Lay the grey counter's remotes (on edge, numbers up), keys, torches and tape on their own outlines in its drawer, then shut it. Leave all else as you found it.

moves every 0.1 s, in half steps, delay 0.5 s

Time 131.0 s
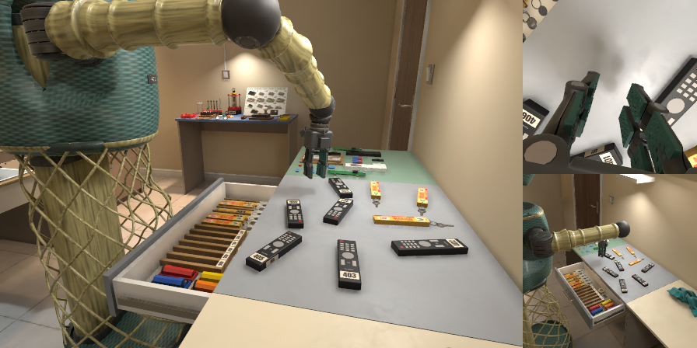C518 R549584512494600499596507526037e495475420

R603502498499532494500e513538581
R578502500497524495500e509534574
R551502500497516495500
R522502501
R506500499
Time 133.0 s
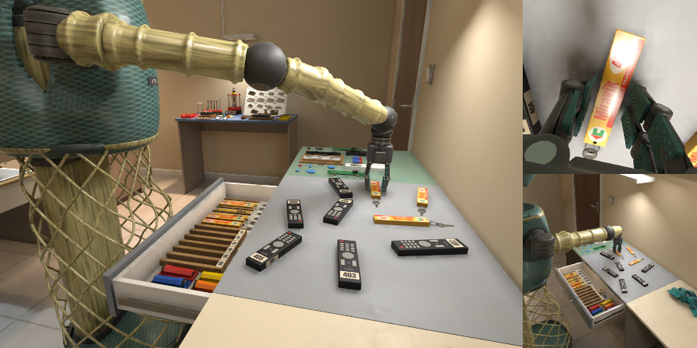C518 R600598511499600500596501471043e501498458

hold
hold
R500494500
R500474500500500500492
R500450500e503470480
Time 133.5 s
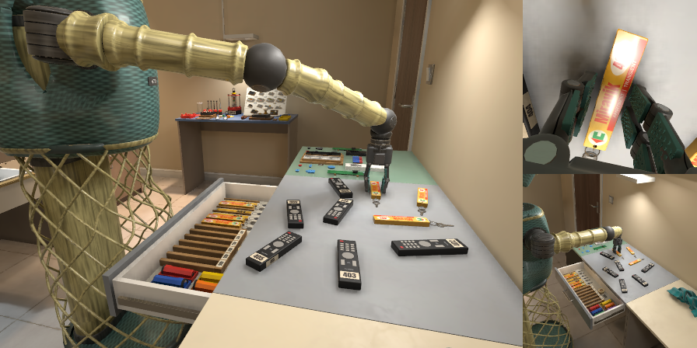C518 R600598511499600500596501471038e501498457

R496428501e503454472
R487416501500498500500e503444462
R458418502500490500500e499430436
R423432504500478500500e492426414
R396458504500462502500e485440408
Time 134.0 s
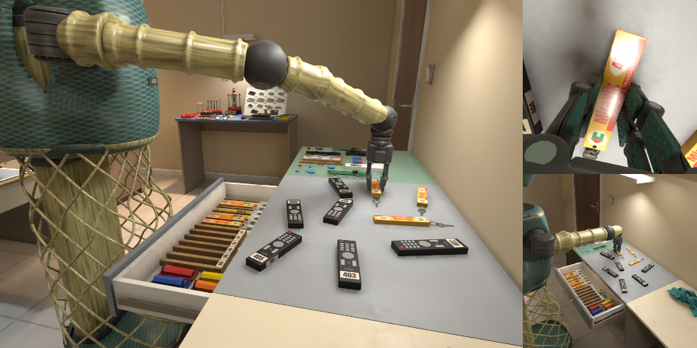C518 R600593511499600500596501471030e501494455

R379484506501448502500
R374498509501440502500e479468423
R373500509499440504500e479476433
R373500507499440504500e479478442
R373500507500440502500e481480450
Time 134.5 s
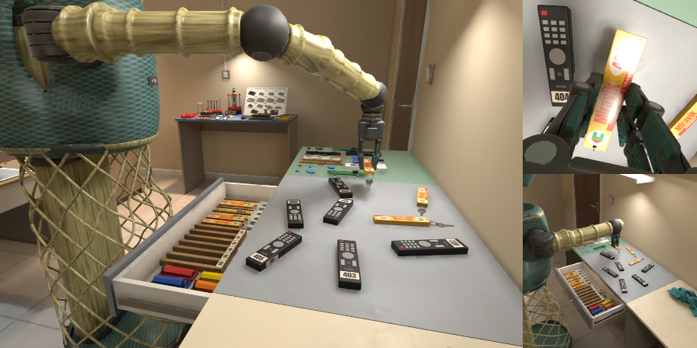C518 R588575511501600499598499482030e501479441

R373500507500440502500e481484452
R371500506500440502500e482484457
R373500507501440502500e484482465
R373502509500440502500e488488474
R374502509500442502500e490490481
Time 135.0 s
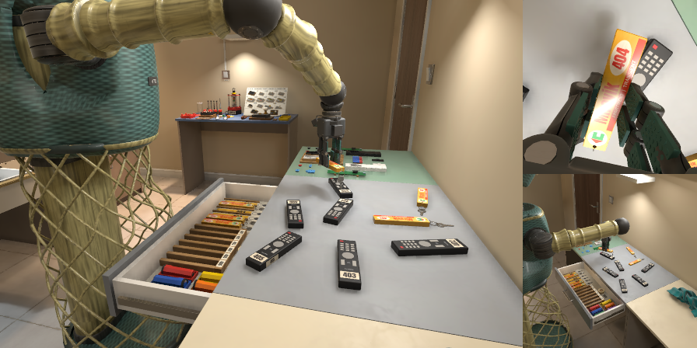C518 R555574513501600500593499536030e495470421

R374506511499446504500e494492490
R381510515499454504500e500498500
R391516519500464502500e505506512
R403534520500472500500e510518517
R420554516500480502500e513536522
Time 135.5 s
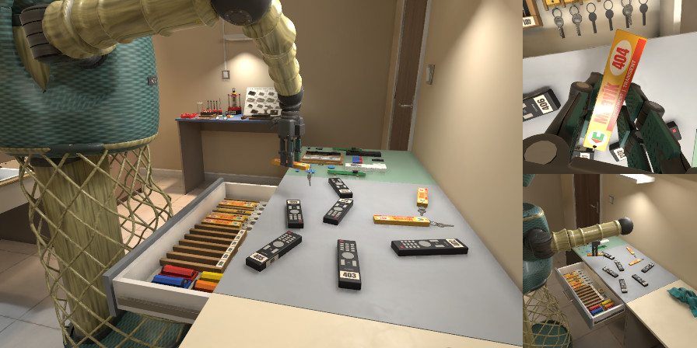C518 R517574514501600500556499583030e490464410

R451574509500488502500e513552522
R479592503e512562519
R492598500
R492594500e505568514
R476578505
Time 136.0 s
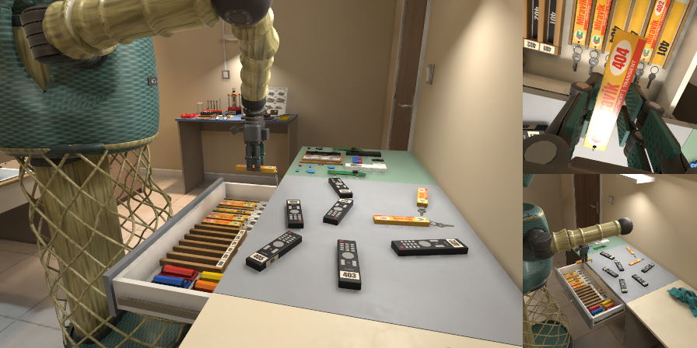C518 R491580518500600500529500596030e491465411

R459560509
R450538513e503540515
R445530516
R451530515
R456538512
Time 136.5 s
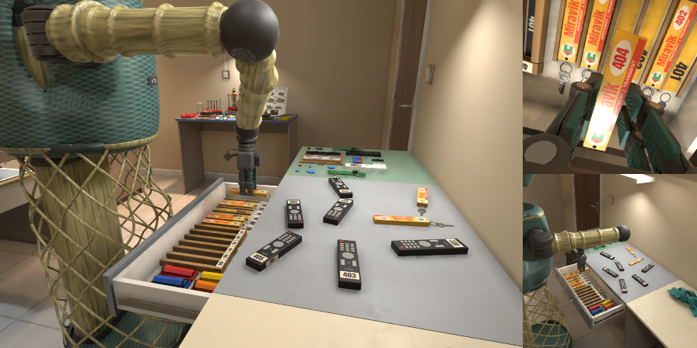C518 R485604519499600499526501597030e494481417

R469544509e498544510
R480540506e495542503
R489520502e498520501
R494504501
hold
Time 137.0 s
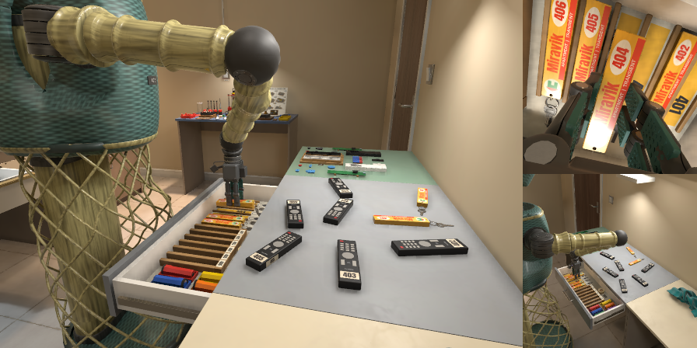C518 R472614522501600499526500597030e495492423

hold
hold
R500500502498500501500
R500502502496500501500
R500504502494500501500
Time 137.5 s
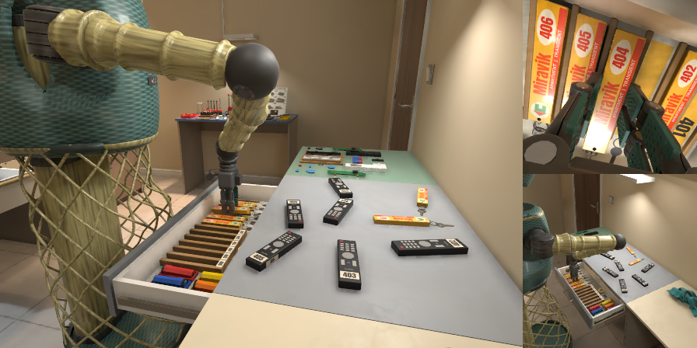C518 R468621523500600500526500597030e495500425

R500504502493500502500
R500504502493500502500
R500502502493500502500
R497502503493500502500
R497504503494500501500
